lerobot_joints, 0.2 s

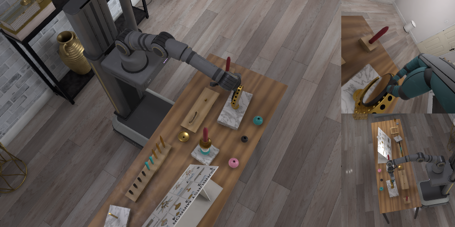R joints 3 56 2 47 37 78 -110, 606 91 949, 14 2 -99, -12 99 0, 5, tips 13 27 105, 13 51 105, 5 37 54. Torso joints 537. Base. Camera 851 -629 2103, -33 34 -88, 83 55 -10
{"j1.pos": 2.6, "j2.pos": 56.1, "j3.pos": 1.8, "j4.pos": 47.3, "j5.pos": 37.2, "j6.pos": 78.0, "j7.pos": -109.6, "grip.pos": 6, "thumb_x.pos": 13.5, "thumb_y.pos": 27.0, "thumb_z.pos": 104.6, "index_x.pos": 13.3, "index_y.pos": 51.0, "index_z.pos": 105.1, "middle_x.pos": 5.2, "middle_y.pos": 37.3, "middle_z.pos": 54.2, "t1.pos": 537.4, "forward.pos": 0.0, "left.pos": 0.0, "turn_left.pos": 0.0}

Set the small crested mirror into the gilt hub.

{"j1.pos": 2.6, "j2.pos": 56.8, "j3.pos": 1.9, "j4.pos": 47.3, "j5.pos": 37.2, "j6.pos": 77.4, "j7.pos": -110.0, "grip.pos": 0, "thumb_x.pos": 13.7, "thumb_y.pos": 33.2, "thumb_z.pos": 103.1, "index_x.pos": 13.7, "index_y.pos": 45.5, "index_z.pos": 103.4, "middle_x.pos": 5.1, "middle_y.pos": 37.3, "middle_z.pos": 54.9, "t1.pos": 537.4, "forward.pos": 0.2, "left.pos": 0.0, "turn_left.pos": 0.0}
